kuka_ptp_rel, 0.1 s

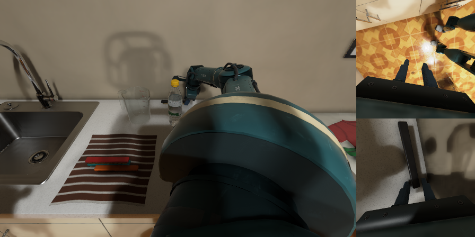R joints 41 81 -61 39 -76 48 -74, 355 -807 937, 32 -27 -91, 38 -84 38, 31. L joints 93 35 -93 112 -88 88 -13, 401 104 1052, 0 0 -100, -100 -1 0, 34. Torso joints 481. Base. Head -65 38. Camera 66 -78 1422, 33 -72 -61, -91 -42 0

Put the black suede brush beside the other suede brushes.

R: PTP_REL {A1 -0.08, A2 -0.38, A3 0.04, A4 -0.55, A5 0.14, A6 -0.11, A7 -0.35}
